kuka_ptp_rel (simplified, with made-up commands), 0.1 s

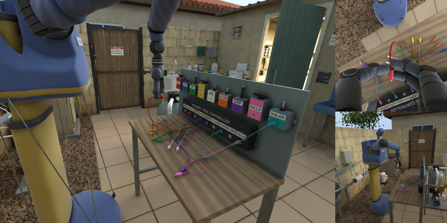R joints 109 45 -114 138 -74 0 115, 527 -208 311, 2 0 -100, 42 91 1, 4, tips 0 -15 157, 15 7 160, -15 15 161. Torso joints 867. Base. Camera 278 -1074 550, 31 89 -33, 94 -33 2

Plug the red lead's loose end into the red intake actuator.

PTP_REL {A1 0.56, A2 -2.56, A3 1.74, A4 1.37, A5 -0.06, A6 1.21, A7 2.96}
GRIP(0.5)
